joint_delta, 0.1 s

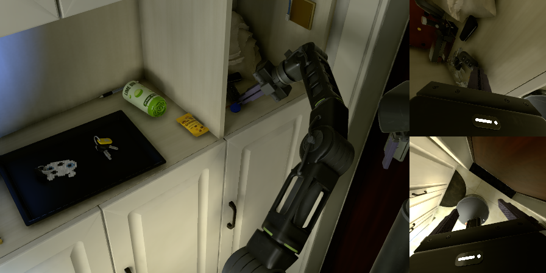R joints -90 20 -90 102 0 78 0, 434 -199 1148, 0 0 -100, 0 -100 0, 110. L joints -48 65 -75 57 2 73 -19, 670 243 1142, 21 64 -74, -24 -70 -67, 3. Torso joints 589. Camera -447 264 1985, 74 7 -67, 11 -99 2

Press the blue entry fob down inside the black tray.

L500500501500501500500498
